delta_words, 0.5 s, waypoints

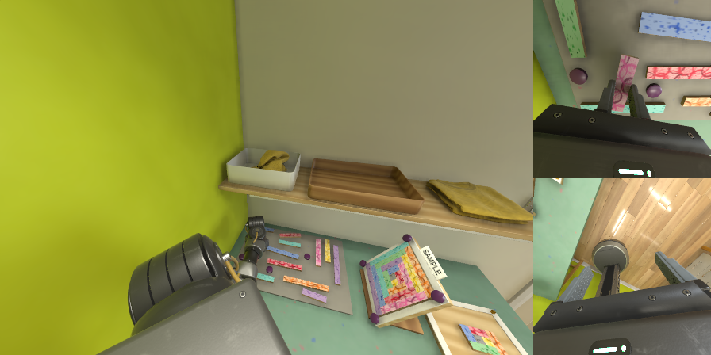R 492 397 -138, 0 100 0, 49 0 -87, 110. L -48 784 625, 1 100 0, 89 0 -46, 25. Base. Head 61 28. Camera 851, 0 47 88, 100 0 0

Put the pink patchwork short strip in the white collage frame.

R right 1 tipaway 0 L right 68 up 2 near 190 tipaway 5 ccw 20 tipright 2 close 7 B500500500 E499500
